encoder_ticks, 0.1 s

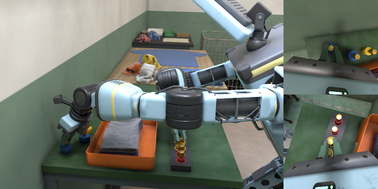R joints 100 -5 -68 88 84 -87 145, 385 179 61, -27 43 -86, 84 54 0, 17. L joints 124 28 -99 53 -88 55 8, 773 251 48, 48 -16 -86, -31 -95 0, 17. Torso joints 336. Base. Camera 395 1073 530, 13 -93 -33, -99 -15 2
3188,1991,1279,3055,3006,1054,3695,17,3456,2370,926,2653,1048,2672,2135,17,336,0,0,2048

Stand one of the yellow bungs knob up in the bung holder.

3183,1992,1276,3055,3003,1057,3692,0,3455,2369,926,2653,1048,2672,2134,0,336,0,0,2048
